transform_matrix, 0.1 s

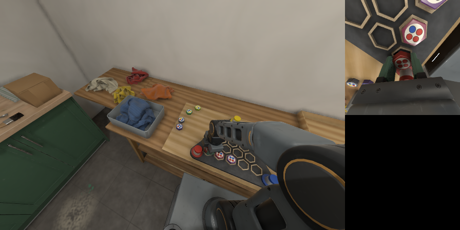R 322 108 60, -1 0 -100, -89 -46 1, 38. Base. Camera 12 194 635, 60 23 -76, 36 -93 0
matrix: 0.461 -0.887 -0.005 0.322 -0.887 -0.461 -0.001 0.108 -0.001 0.005 -1.000 0.060; gripper: 0.038
base: 0.000 0.000 0.000

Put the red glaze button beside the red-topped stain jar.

matrix: 0.461 -0.887 -0.005 0.322 -0.887 -0.461 -0.001 0.108 -0.001 0.005 -1.000 0.058; gripper: 0.032
